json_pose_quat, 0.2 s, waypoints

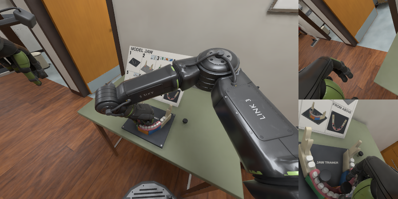R 374 14 955, 1 0 -100, 40 -92 1, 20, tips 15 22 124, 15 71 125, 7 44 74, -10 40 64, -21 40 58. L 434 371 1156, 1 1 -100, -86 -50 -2, 40, tips 15 -19 125, 24 -74 126, 6 -74 125, -10 -40 66, -22 -39 59. Base. Head -3 44. Camera 104 -1 1355, 72 -3 -70, -5 -100 0
{"right": {"position": [0.374, 0.014, 0.955], "rotation": [0.002, 0.979, 0.202, 0.006], "gripper": 0.020, "thumb": [0.015, 0.022, 0.124], "index": [0.015, 0.071, 0.125], "middle": [0.007, 0.044, 0.074], "ring": [-0.010, 0.040, 0.064], "little": [-0.021, 0.040, 0.058]}, "left": {"position": [0.434, 0.371, 1.156], "rotation": [0.007, -0.867, 0.499, -0.004], "gripper": 0.040, "thumb": [0.015, -0.019, 0.125], "index": [0.024, -0.074, 0.126], "middle": [0.006, -0.074, 0.125], "ring": [-0.010, -0.040, 0.066], "little": [-0.022, -0.039, 0.059]}, "base": [0.000, 0.000, 0.000], "head": [-0.046, 0.771]}

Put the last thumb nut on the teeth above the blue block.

{"right": {"position": [0.375, 0.006, 0.971], "rotation": [-0.002, 0.977, 0.215, 0.006], "gripper": 0.025, "thumb": [0.015, 0.019, 0.124], "index": [0.015, 0.074, 0.125], "middle": [0.006, 0.044, 0.074], "ring": [-0.010, 0.040, 0.065], "little": [-0.021, 0.040, 0.059]}, "left": {"index": [0.024, -0.075, 0.126], "middle": [0.006, -0.075, 0.126], "ring": [-0.010, -0.041, 0.066], "little": [-0.022, -0.040, 0.059]}}
